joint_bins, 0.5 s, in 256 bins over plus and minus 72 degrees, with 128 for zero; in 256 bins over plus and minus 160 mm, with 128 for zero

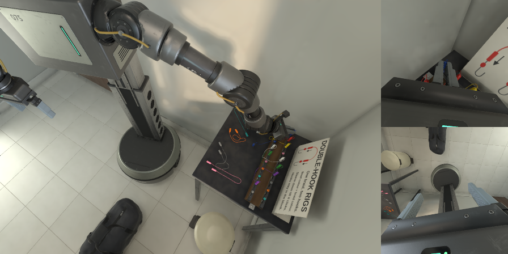R joints 114 4 -92 136 -72 17 -135, 313 -48 1188, 0 0 -100, 0 -100 0, 110. L joints 15 69 -120 52 -22 -36 38, -26 917 856, -26 85 -45, 96 29 0, 7. Torso joints 890. Base. Camera 524 557 1689, -47 -15 -87, -25 97 -3

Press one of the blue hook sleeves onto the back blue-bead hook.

128 127 128 127 128 128 128 255 124 123 129 119 129 132 129 11 128 128 128 128
